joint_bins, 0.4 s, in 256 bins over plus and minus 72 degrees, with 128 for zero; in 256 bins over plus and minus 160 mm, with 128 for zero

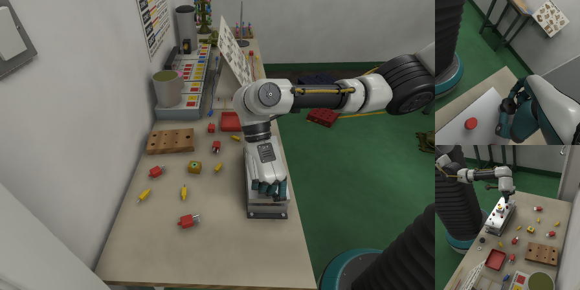R joints 30 21 67 55 -99 -90, 481 -297 82, 0 0 -100, 5 100 0, 16, tips 20 25 107, 18 68 108, 6 45 63, -10 43 55, -22 42 51. Torso joints 443. Base. Camera 696 -1 550, -22 -71 -67, -94 32 -4

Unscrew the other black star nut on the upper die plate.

99 131 167 114 168 205 71 127 122 129 127 135 128 128 128 132 128 127 131 127 128 130 128 128 128 128
